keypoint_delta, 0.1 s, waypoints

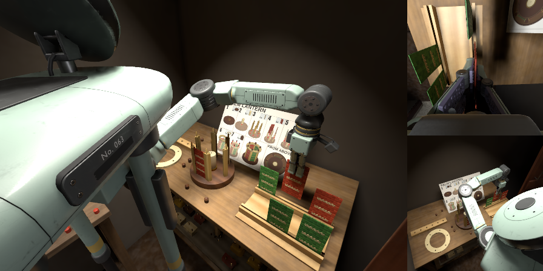R 281 439 466, 0 100 0, 71 0 71, 3. Base. Camera 631, -3 52 85, 100 7 0

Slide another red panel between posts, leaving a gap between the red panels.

R458464566499500506498500492 B500500500
